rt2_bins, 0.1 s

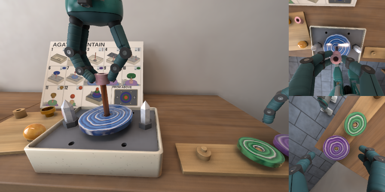R 312 -354 81, 1 1 -100, 88 48 1, 111, tips 0 -65 145, 12 63 147, -12 63 147. L 428 35 173, 0 2 -100, -19 -98 -2, 19, tips 0 18 144, 12 -18 146, -12 -18 146. Base. Head -9 21. Camera 195 -14 209, 93 -14 -35, -15 -99 0

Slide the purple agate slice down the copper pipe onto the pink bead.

0 128 128 128 128 128 128 30 128 128 128 128 128 128 128 128 128 128 128 122 128 128 128 246 128 128 128 128 128 128 128 128 128 128 128 128 128 128
